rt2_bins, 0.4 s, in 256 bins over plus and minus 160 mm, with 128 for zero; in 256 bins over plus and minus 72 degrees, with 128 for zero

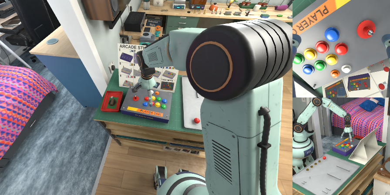R 443 270 122, 0 0 -100, 91 41 0, 142, tips 0 -82 147, 71 41 147, -70 41 147. Base. Camera 43 219 673, 56 7 -83, 13 -99 0

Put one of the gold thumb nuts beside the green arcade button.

0 122 104 132 128 128 128 48 128 140 128 115 120 129 141 120 128 128 128 128
